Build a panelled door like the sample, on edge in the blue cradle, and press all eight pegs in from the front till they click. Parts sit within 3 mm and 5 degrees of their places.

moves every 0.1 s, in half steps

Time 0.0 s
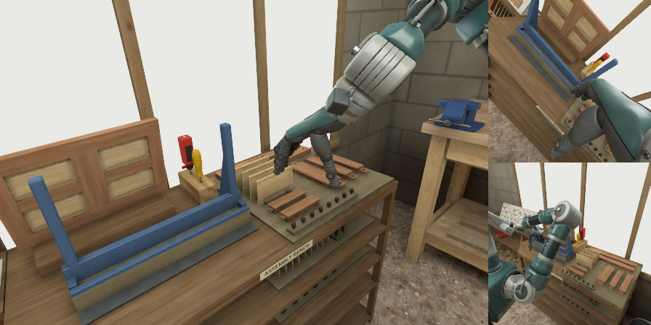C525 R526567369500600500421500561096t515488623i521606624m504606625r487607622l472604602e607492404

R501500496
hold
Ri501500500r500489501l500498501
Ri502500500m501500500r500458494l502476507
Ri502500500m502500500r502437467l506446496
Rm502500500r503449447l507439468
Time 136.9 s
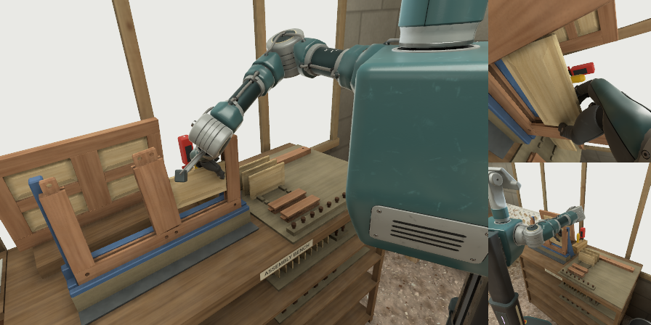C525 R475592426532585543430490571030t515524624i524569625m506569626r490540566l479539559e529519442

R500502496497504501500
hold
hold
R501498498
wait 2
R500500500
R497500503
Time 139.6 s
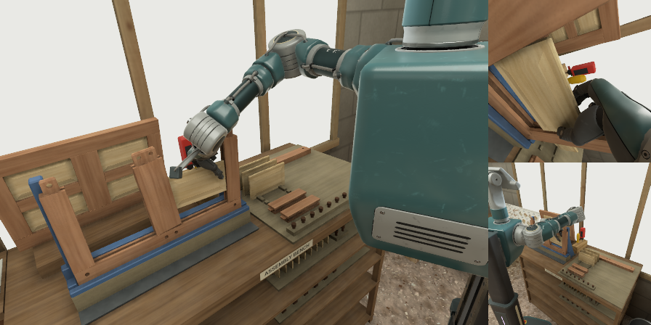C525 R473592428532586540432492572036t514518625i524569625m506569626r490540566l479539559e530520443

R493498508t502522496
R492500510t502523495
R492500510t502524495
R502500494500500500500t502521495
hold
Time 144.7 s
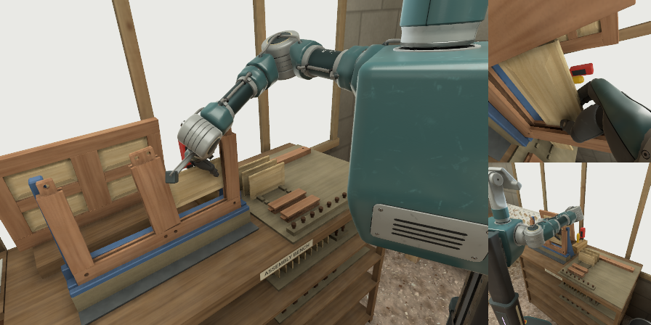C525 R472591426536582544431492572007t515531623i523554625m506553625r490542556l478542551e526519440

R491496496499498502500
R490496498
R489494500499496502500
R487496500500494500500t504541479i496479489m498480487r500501499
R487496501502494501500
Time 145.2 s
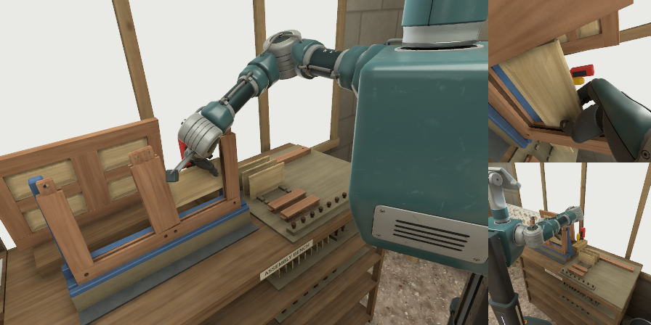C525 R471591427535583544430492571007t515530624i523553625m506552625r490542556l478542551e526519441

R487494501501494503500
R488494504i496481490m498482488
R487496506501496503500
R488496504501496503500
R498500499500500500500
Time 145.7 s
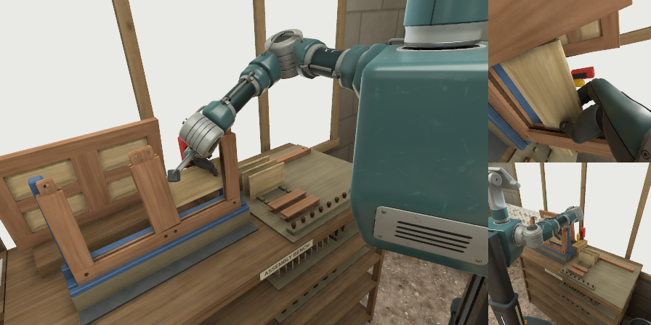C525 R471591427534583545428492569007t515528624i523551624m506550624r490543556l478542551e527519441

Rt504544477i496483491m498484489
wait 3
Rt504543478i497481490m498483489
hold
R493496502
R492496504
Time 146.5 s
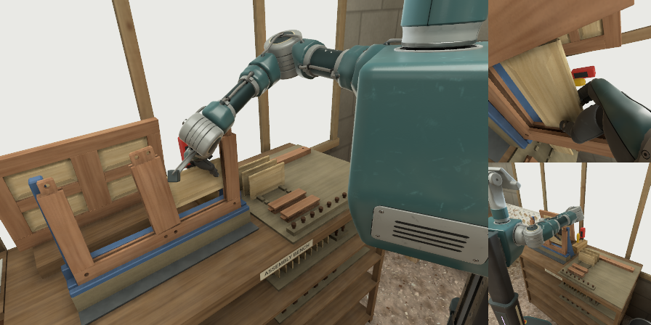C525 R471591427535583544428493570007t515529624i522552625m506551624r490543556l478542551e527519441

R492496505
R489496507
R488496508
R488496508t504544477i497482491
R488496510
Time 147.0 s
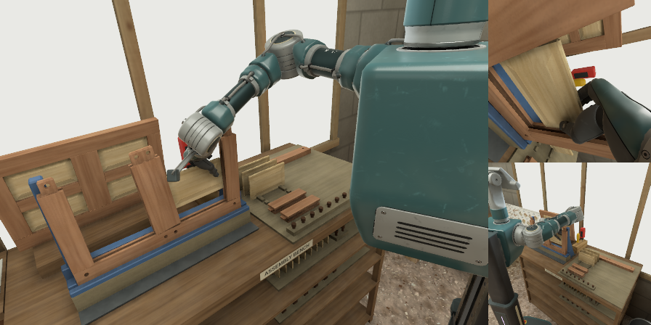C525 R471591428535583544428494569007t515528624i522551624m506550624r490543556l478542551e528520441

R488496510
R488496510t506545478i497481490m499483489
R488496510503498503500
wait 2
R491498507
R492498505
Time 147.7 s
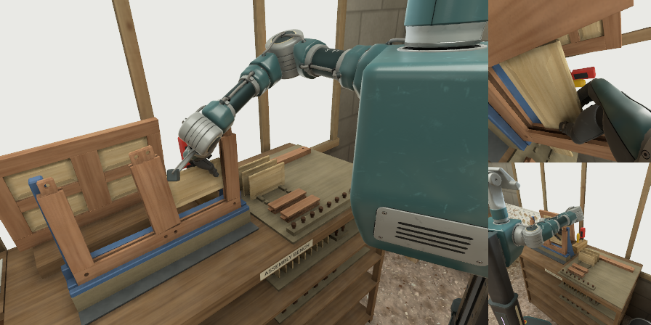C525 R470591428535583544428494569007t515527624i522550624m505549624r490543556l478542551e528520442

R494498504502500501500
R495498502
R495498502
R496498500
R497500501
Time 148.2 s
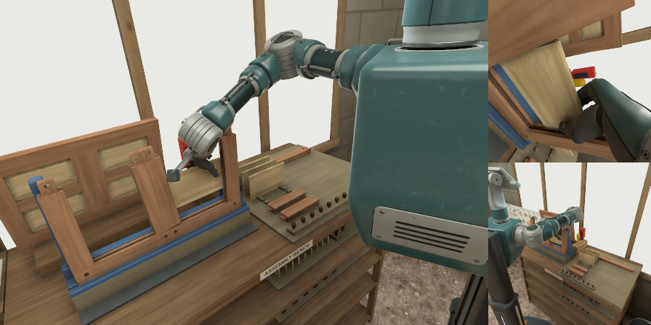C525 R471591428535583544428494569007t515527624i522550624m505549624r490543556l478542551e528520442

hold
hold
R496496500t504537485i497486493m499487491
Rt501513497i499495498m500495497
Rt500499500i499501500m500501500
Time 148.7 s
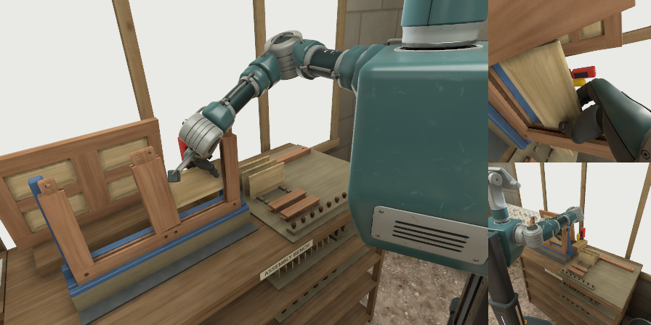C525 R471592428535583544428494569008t516526624i526550624m506549624r490543556l478542551e528520442

Ri497502500m500502500
Rt499500499i499503500m500503500
Rt500501499i500504500m500503500
Rt500500499i500508501m499508501r500499501l500499501
Rt500499499i500513501m500515501r500499502l500500503
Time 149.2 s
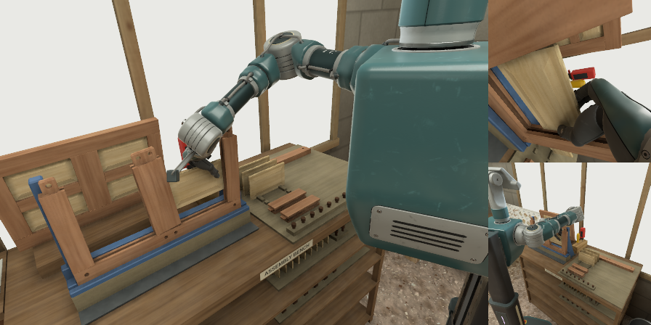C525 R470591428534583544428493569017t515521624i523554624m506552624r490543556l478542551e528520442

Rt500501500i501512501r500500505l500499504
Rt500502500r500499504l501497504
Rt500504500m501503500r500498507l501498505
Rt500504500r500499505l501500503
Rt500504500r500499504l500501503
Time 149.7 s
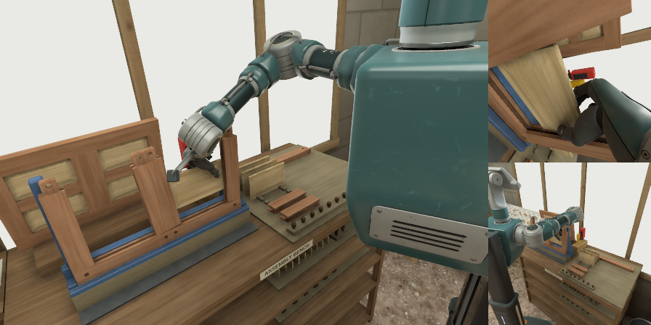C525 R470591428534583545428493569031t515521624i524567625m506567625r490540564l478539558e528520442

Rr500500502l500500502
Rt500504500
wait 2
R500494496t499496500i500508500m500508500l501500500
R498488493t499493499i500509500m500510500
R495476490498498495500t499492499
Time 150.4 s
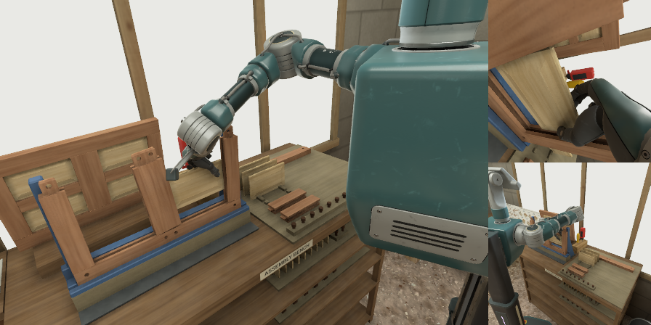C525 R470590428535583544428493569042t515517624i524574625m507575625r490540566l479539559e528519441

R494468487493496489500t500496499i500501500m500501500
R494462487490492481500t501494500i500505500m500504500
R493460489488488474500t501492500i500509500m500508500e498470493
R493462491485488471500t500494500
R491464490485488473500t500498500
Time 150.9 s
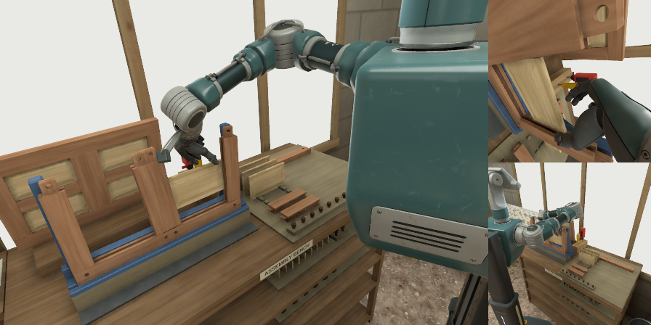C525 R468580425548579539423516562060t515508624i524583625m507583625r490540566l479539559e527513440

R494472493489490479500
R498482495495494485500
R500492496498498493500
hold
R501498498500500500500
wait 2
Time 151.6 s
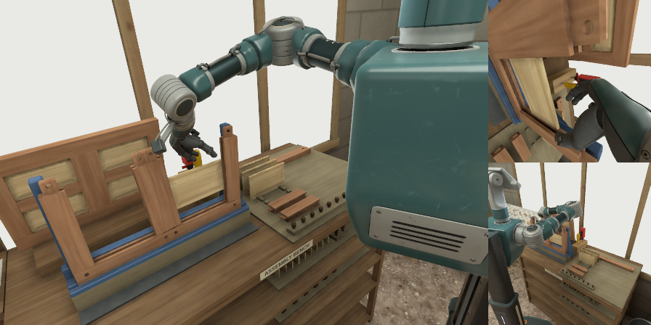C525 R468577425553576538423526558060t515509624i524584625m507584625r490540566l479539559e526511439

Rt500498501i499503501m499496499
Rt500492501i497511501m498479490
Rt500485500i494517499m499466472
Rt500483498i494517497m500467457
Rt500487498i495510497m503481466
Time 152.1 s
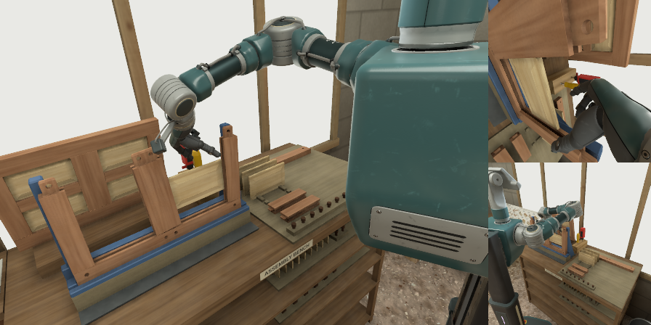C525 R468577425553576538423526558065t515495624i518601625m505549597r490540566l479539559e526511439

Rm501494482
Rm500498493
Rm500500495
Rm500500496
hold
hold
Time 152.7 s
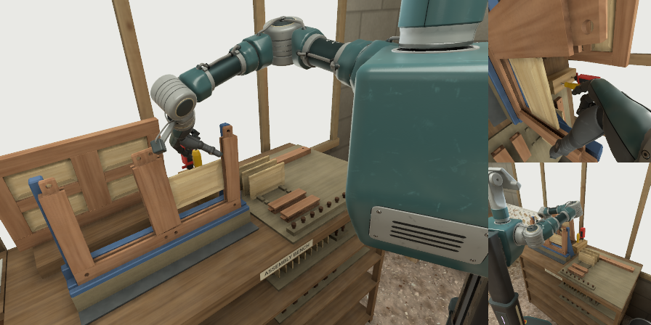C525 R468577425553576538423526558072t515488623i516605623m506543575r490540566l479539559e526511439

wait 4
R503500497499498497500t500507501i499491502
R504502500498498495500t500513501i499484502
R506502500496496492500t500516501i500482502
R508504501493494489500t500513500i500487500
R510504502492494486500t500513500i500490500
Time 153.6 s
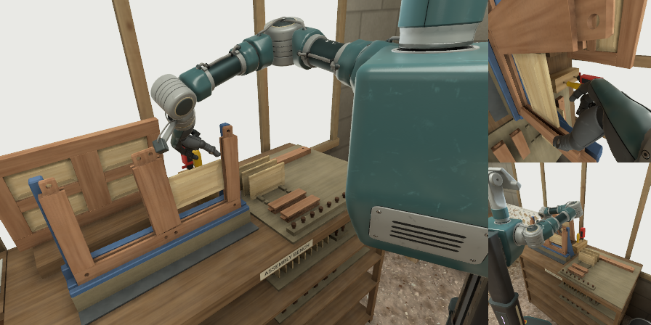C525 R469577425556574537422532555046t515504624i515586626m506543575r490540566l479539559e527511440

R511504504493494485500t500506500i500496500
R512504502491494484500t500506500i500497500
R510504502491492484500t500504500i500496500m500500499
R510506502493492485500t501512499i501488499m500500497r500500498l500500498
R509506504493494485500t500499500i500499500m500501500r500500501l500499500
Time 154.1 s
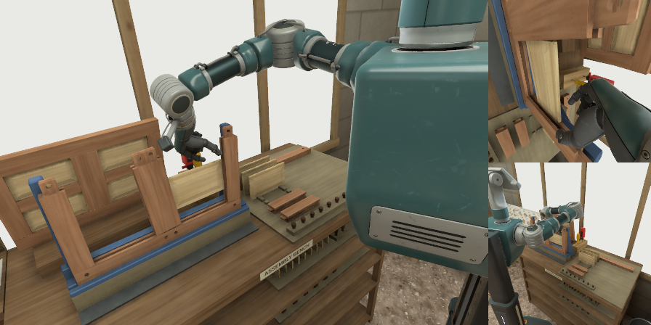C525 R472579427564568536425547547030t515515624i515577625m506543573r490540565l479539559e528513440

R511504504491494484500t500498500i500504500m500500501r500500501l500500501
R511504504491492484500r500500501l500500501e500498500
R512506502492494486500
R510506502494494487500
R512508502495496490500
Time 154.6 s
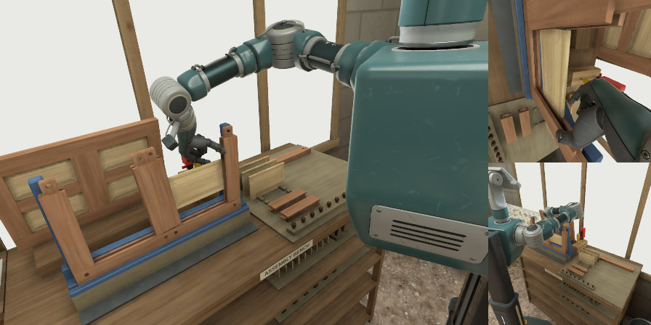C525 R475580428571561535430560539034t515513624i515581625m506543574r490540566l478539560e528513440

R512508502496496494500
R514510503499498497500
R514512503
R514512503
R512510502
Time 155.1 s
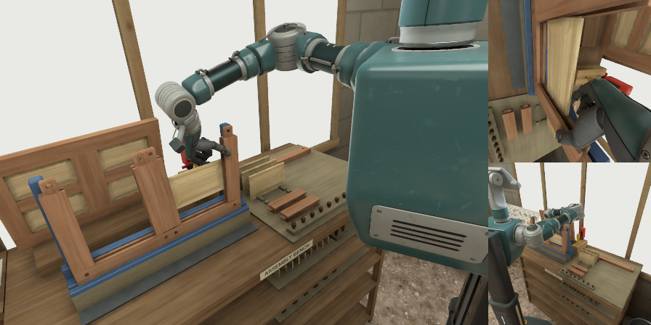C525 R478583430572560535431562537034t515513624i515581625m506543574r490540566l478539560e530515442

R508508501
R506504500
R503502497
hold
hold
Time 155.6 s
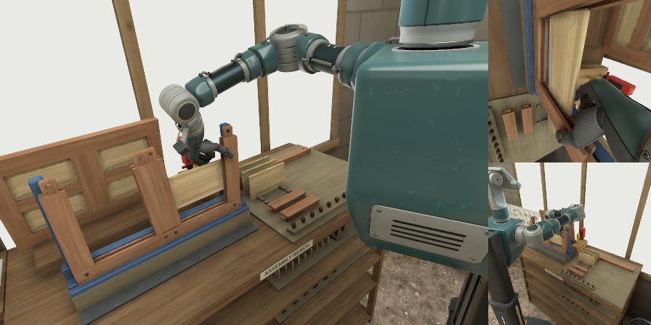C525 R479585430572560535431562537034t515513624i515581625m506543574r490540566l478539560e530516443

hold
R500500496t500503500i500497500
R498502495t500509500i500492500
Rt500512500i500488500
R501500496t500511500i500488500
Rt499499500i500497500
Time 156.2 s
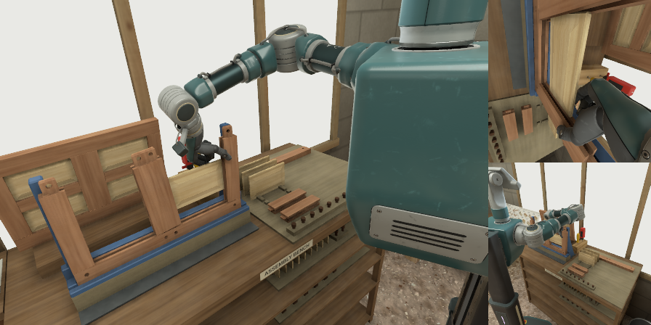C525 R479585430572560535431562537020t516521625i515570625m506543574r490540566l478539560e530516442

R501498498t499502499i500499499m500500499r500500499l500500499
R501496496497500503500t500507498i501496498m500500497r500500497l501500497
R504494495496500505500t500511498i501492498
R504494495495500507500m500500497r500500497l501501497
R501494496493500508500t499511498i501490498m500500497r500500497l501500498
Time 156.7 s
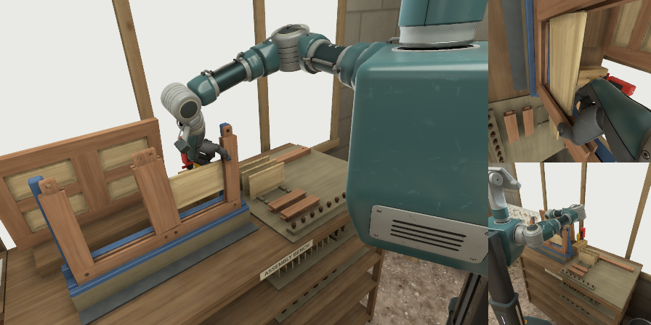C525 R479585429570563533429561535016t517524624i515568624m506543571r490540563l479540557e532516443

R501496496493500508500i502489498m500500497r500500497l500500498
R501496496495500507500i502489498m500500497r500500497l500500498
Rt498510498i501489498m500500497r500500497l500500498
R501498496497500501500t498510498m500500497l500501498
Rt498511498i502488497m500500497r500501498l500501498
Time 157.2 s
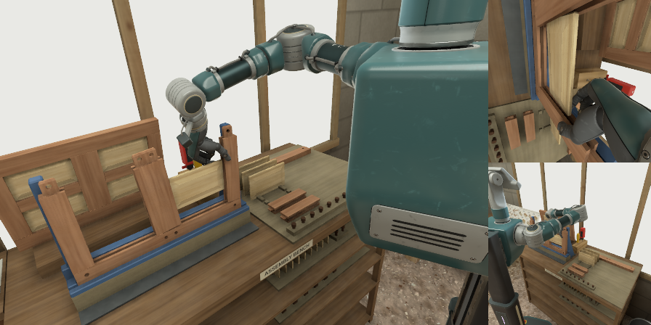C525 R479584429567567531426559533014t517526624i515566625m507544567r490540559l479540554e535516445

hold
Rt497511498i502487497m500501498r500501498l500501499
hold
R501498496500498500500t497512497i502486496m500501498r499501499l500501499
R501498496499496504500t498514496i503485495r499502499
R502496494495492509500
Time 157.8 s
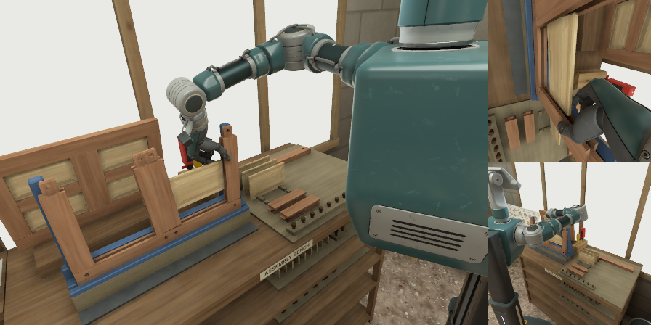C525 R479584429566568531425558532013t517526624i515565625m507545563r490542556l478542551e536516445

R503494493494490511500t497514496
R503494493494490511500
R501496492495490509500
R500496494495492507500t496512497
R500498494497494503500t495512497
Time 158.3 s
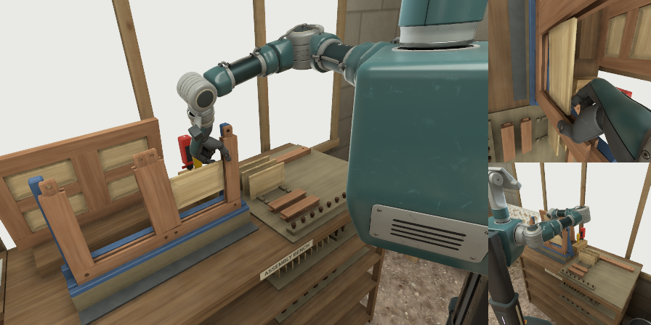C525 R480584429558575533418553524012t519528624i515565625m507545562r490543556l478542551e541516448

hold
hold
R501498496500500500500
Rt494512496
hold
hold
hold
Rt493512497
hold
hold
hold
hold
Rt493512496
Ri503485495
Rt492512496
hold
hold
hold
hold
hold
Rt492511497
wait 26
Rt493510497i503486496
R500500496t496505499i501494499
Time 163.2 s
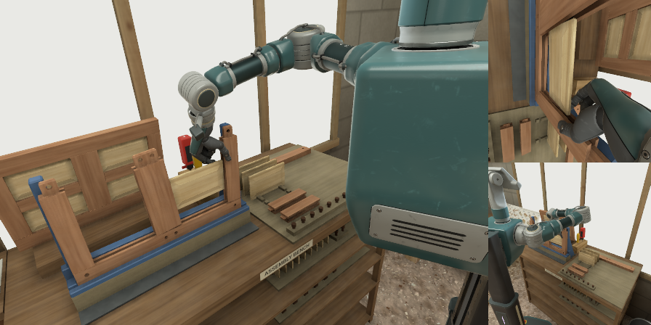C525 R480584429557575533418552524012t518528624i515565625m507545562r490543556l478542551e542516448

R499500497t500499500i500501500
hold
Rt499499500i500501500
Rt499499500i501501500
Rt499497500i501503500
Rt497494500i500506500m500499505r500500503l501498502
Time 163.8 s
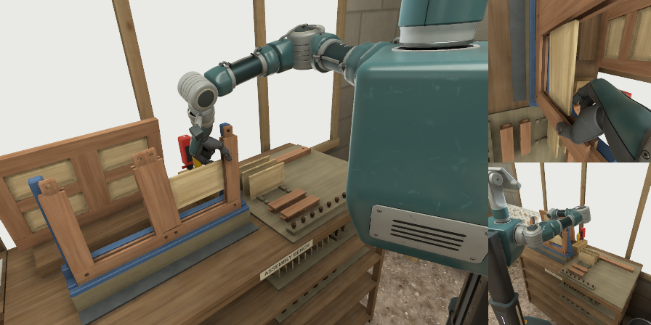C525 R479584429557575533418552523019t519523624i515570625m507545563r490543556l478542551e542516448

Rt496493500i500506500m500499506r500499504l500499503
Rt497496500i500505500m500501507r500498507l501498506
Rm500500506r500499504l500499503
Rt500501500i500500499m500500505r500501504l501498503
Rt500501500i500499500m500499504r500500502l501499503
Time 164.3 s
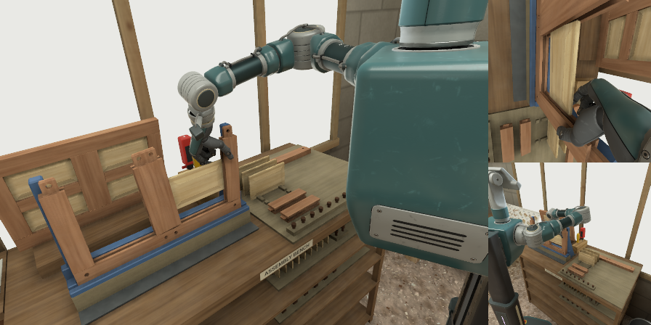C525 R479584429557575533418552523026t515519624i515575625m507544573r490541563l479539557e542516448

R498496495501502503500r500500502
R494492493500506506500
R488486491497512514500i500499500r500499501
R483482487496518522500t500501500r500499501
R478484483497522526500t500505500i500495500
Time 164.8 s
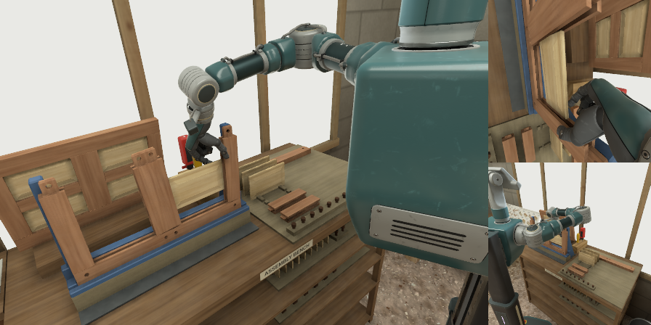C525 R476581427551582526415543530024t515520624i515574625m507543574r490540566l479539559e543516448

R476488478496524528500i500495500
R474492478494524528500t500502500i500498500
R475496476494524528500t500506499i501494499m500500499r500500499l500501500
R475498476496524528500t500501500i500499500m499500500r500500501
R475498476496524528500t500505499i500494499m500500499r500500499
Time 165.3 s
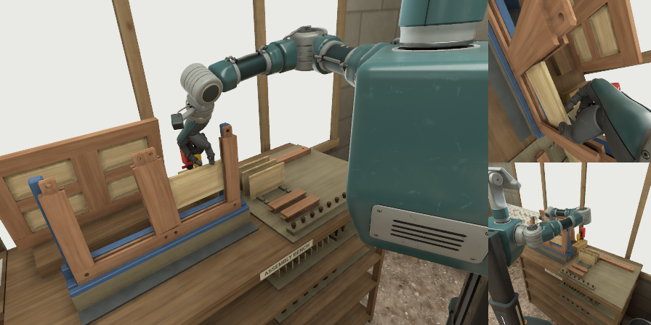C525 R468580421532594513415522548015t515526624i516568625m506543574r490540566l479539559e543517449

R475498476496524528500t499498500i499501500m500500501r500500501l500500501
R476496474495524530500
R474498473495526530500e494506500
R474502473494526528500t500500501e485506494
R470506472494524528500t500501500i500499500
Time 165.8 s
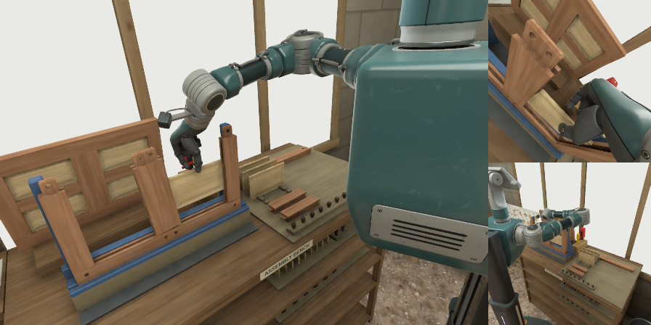C525 R460581415508600503425504566016t515525624i515569625m506543574r490540566l478539560e541519448

R469510469496524528500t501507499i501494499m500500498r500500498l500500499
R470512472497522526500t500502500i500498500m499500500r500500499
R474514473496518522500t500504500i500498500
R482510480497512514500t500498501i500503501m500500501r500500501l501500500
R488508487499506508500t500502500i500498500
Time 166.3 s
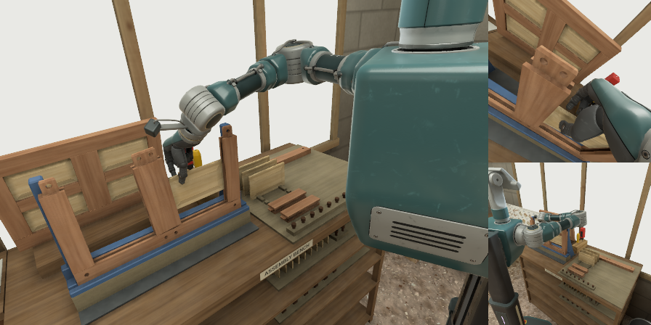C525 R453584409490599500437493577012t515528624i516567625m506543574r490540566l479539559e534525446

Rt500499500i499500500
Rt500499500
hold
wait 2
R499500497
Rt500501500
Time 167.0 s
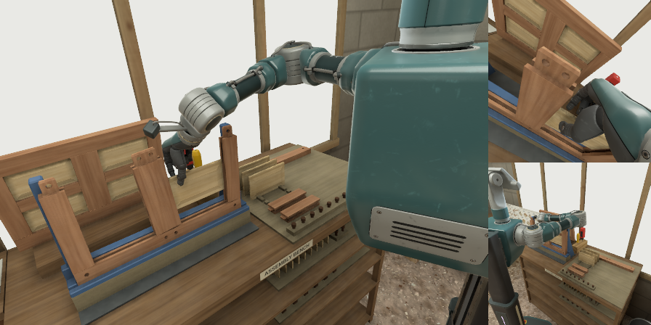C525 R452584409489599501437492577012t515527624i515567625m506543574r490540566l479539559e534525445

Rt500505500i501496500
hold
Rt500505500i501496500
Rt500505500i500496500
Rt500505500i500496500
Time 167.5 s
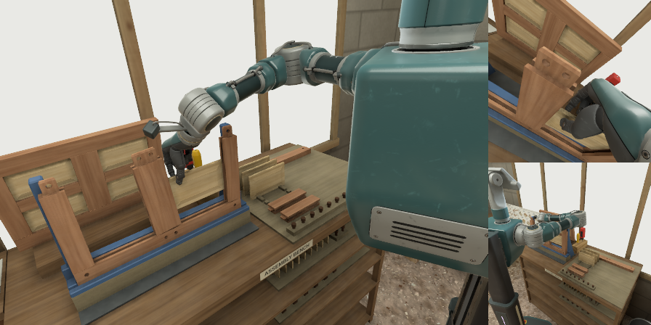C525 R452584409489599501437492577004t515533625i516562625m506543574r490540566l479539559e534525445

Rt500505500i500496500
Rt500505500i500496500
Rt499500500i500496500
Rt500503499i500498499
Rt502521491i503482492m500500498r500500498l500500499
Rt505536481i507468482m500500497r500500497l500500497
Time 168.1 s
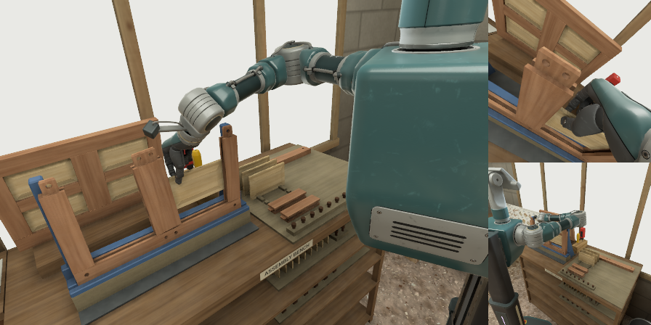C525 R452584409489599501437492577000t515537625i516558625m506543574r490540566l479539559e534525445

Rt507543474i509461475m500500497
R499502497t506541475m500500497r500500497l501500497
R497506497m500500497r500500497
R498510495m500500497l501501498
R496514494i509462475m500500497r500500497l500500498
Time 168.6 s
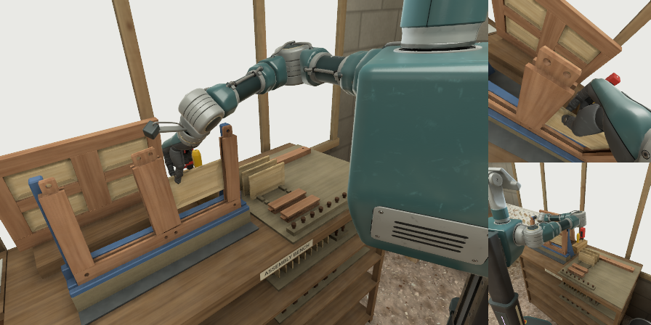C525 R452584409488599501437492577000t515540624i516556625m506544569r490540561l479540555e533526445

R496518494
R494522493m500500497r500501497l500500498
R494526493
R492530493m500500497l500501498
R492532493
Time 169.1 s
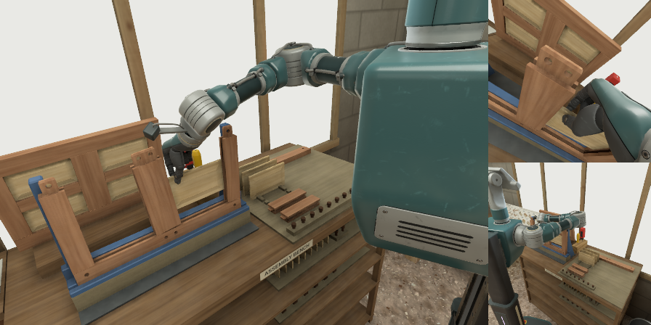C525 R452585409487599501438491578000t514541623i516557625m507544565r490541558l479540552e532526445

R492536493m500501498r500501499l500501499
R491536495
R491536495
Rr499501499l500501500
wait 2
R491530495497498497500
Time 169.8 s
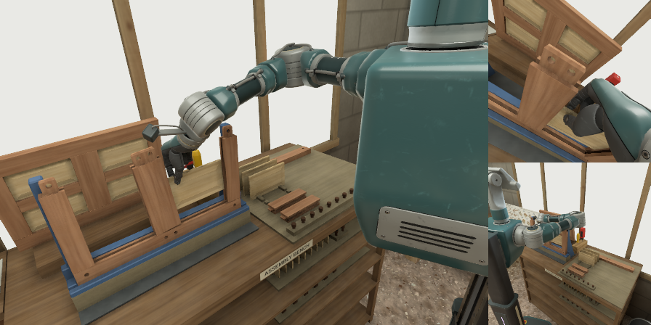C525 R451585408487599502438491578000t513542622i516559625m507545563r490542556l478542551e532527444

R492528493496498500500
R490524492495498502500
R489522489492498504500e506508502
R487520489492498504500e504504501
R487518489494498504500
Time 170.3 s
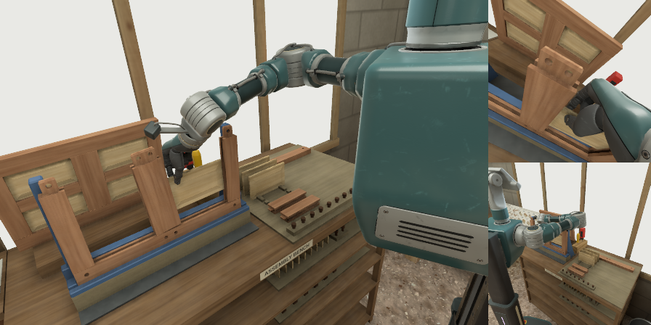C525 R451585408484599498439491578000t511543622i516559625m507545563r490542556l478542551e533527445

R485516488494496504500
R486516486494496504500
R486516486496496505500
hold
R487516489
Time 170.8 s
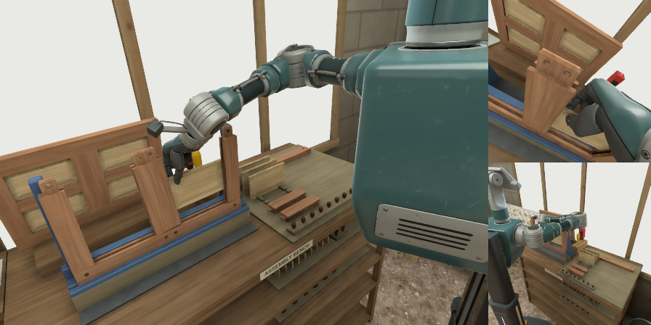C525 R450585407480598496439491579000t508543622i516559625m507545563r490542556l478542551e534528445

hold
hold
R485516488496496500500
R483516487495496502500
R482516485
R483514487497496503500
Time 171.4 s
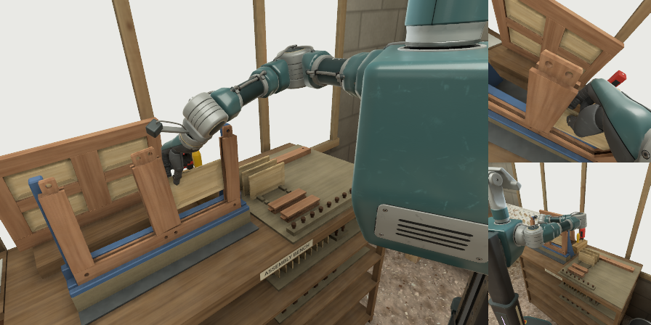C525 R450585406479598494439491579000t506543621i516559625m507545563r490542556l478542551e534528445

R482512485496496505500
R480512484495496507500
hold
R481512487
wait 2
R489508489
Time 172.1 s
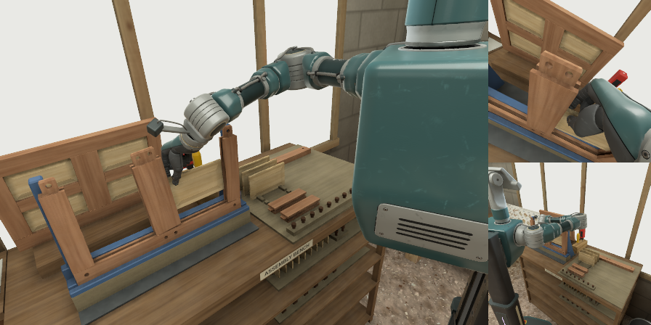C525 R449585406477597493440491579000t506544621i516560625m507545563r490542556l478542551e534529445

R495504496
R498502499498494499500
R499498502501496498500
R501496503
R505496504503498499500t510529485i507467483
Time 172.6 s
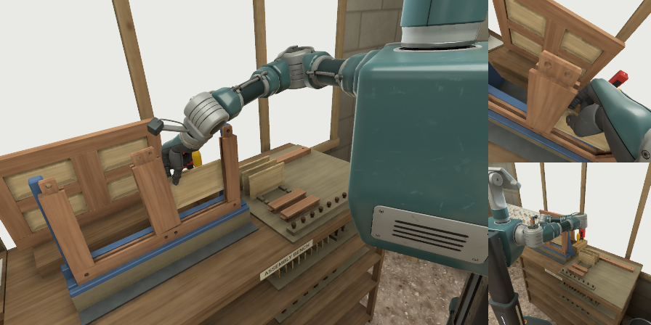C525 R449585407478597493438492578000t507543622i516559625m507545563r490542556l478542551e536528446

R505496504t503511496i502488496
R505496504t499500500i500501500
R505496504t499499499i500502500
Ri499502500
Rt499500499i499502500
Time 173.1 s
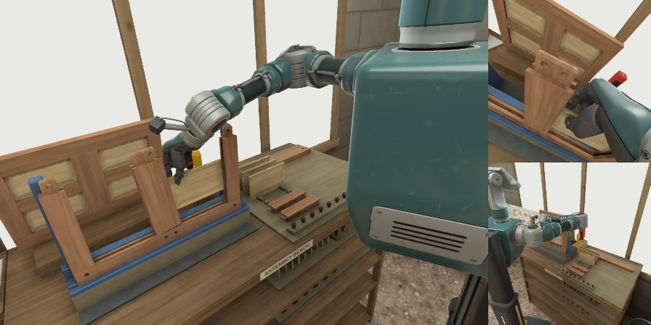C525 R450585408479597493438492578000t508539622i516561625m507545563r490542556l478542551e537528447

R503500499t500494500i499505500m500500502r500499501l500499501
R507500503501500498500t504488501i500506500m500499505r501497503l500500503
R514500509504500495500t507487502i500503500m500499504r500499506l501498505
R525500518505500493500t506493502m500498505r500499505l501499503
R536502524505500491500m500498504l501498504e530490511
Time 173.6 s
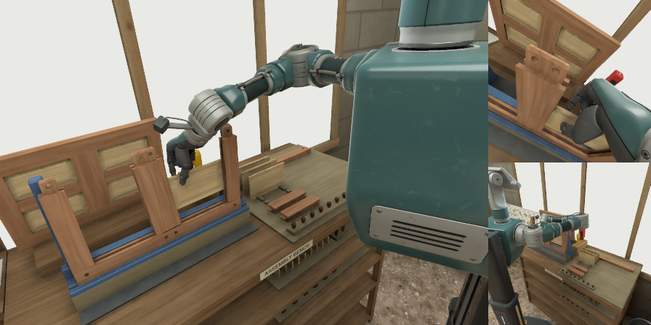C525 R453585411481598495438492578014t513526624i515567626m507543568r490540561l478540555e540528448

R542502531507500492500m500499504r500500502e539490515
R543502533507500492500t501501500r500500502l501499503e540492513
R540502530505502491500m500500502r500500502l500500502
R537502527505502491500m500501502r500500502
R529502519r500500502
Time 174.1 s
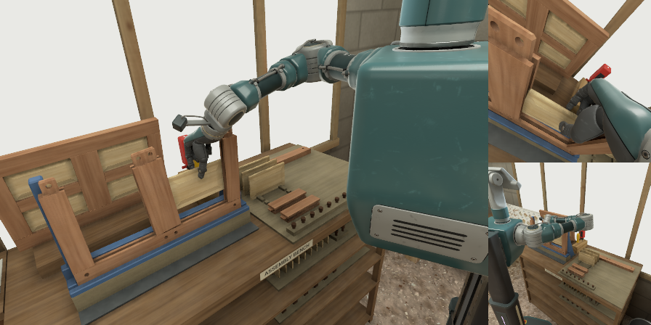C525 R463585419488599500438493578012t515527624i515567626m507542572r490540564l479539559e549526451

R523500513
R516500508501500498500m499501501
R509500504
hold
hold
R500498500
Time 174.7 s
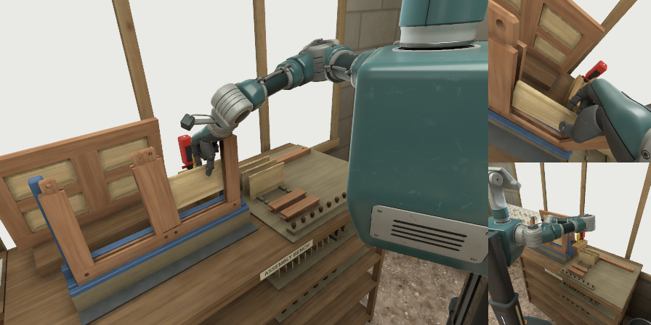C525 R468586422490600501438493578013t515527624i515567626m506543574r490540566l478539559e553526452

R499498502t500503500i500497500
Rt500505500i500495500
Ri500495500
Rt500504500i500494500
Rt500504500i500494500
